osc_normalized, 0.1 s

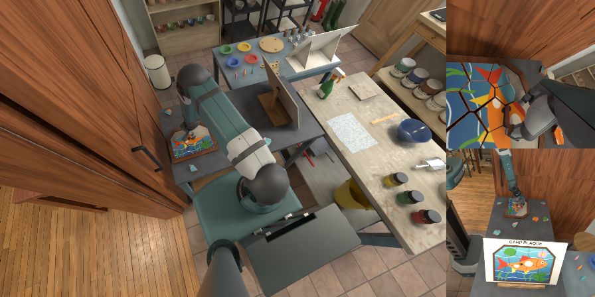R 572 117 39, -12 -19 -97, 89 41 -19, 29, tips 15 16 125, 15 76 126, 6 43 69. Base. Camera -3 148 966, 40 -17 -90, -40 -92 0

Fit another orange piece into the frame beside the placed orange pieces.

[-0.005, 0.005, -0.007, 0.000, 0.000, 0.000, 0.71, 0.000, 0.000, 0.000, 0.000, 0.000, 0.000, 0.000, 0.000, 0.000, 0.000, 0.000, 0.000]
